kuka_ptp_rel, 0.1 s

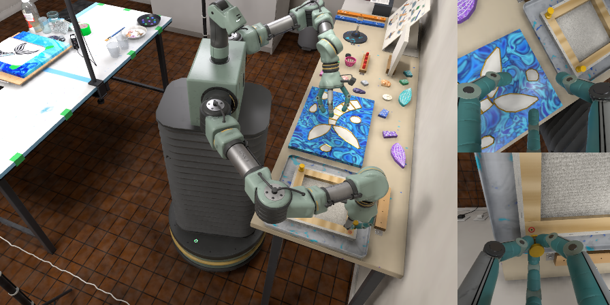R joints 88 60 -86 86 -122 105 126, 529 -407 72, 6 7 -100, 68 72 9, 6, tips 0 -8 146, 11 6 146, -11 6 146. L joints 106 33 -92 118 -108 76 -35, 459 17 189, 22 -41 -89, -24 -90 36, 70, tips 0 43 147, 37 -22 147, -37 -22 147. Torso joints 301. Base. Camera 213 -1077 1074, -10 68 -73, 99 14 0

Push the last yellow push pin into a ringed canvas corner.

R: PTP_REL {A1 -1.09, A2 0.84, A3 0.99, A4 0.31, A5 1.03, A6 -1.63, A7 0.16}
R: GRIP(21.6)
L: GRIP(70.4)
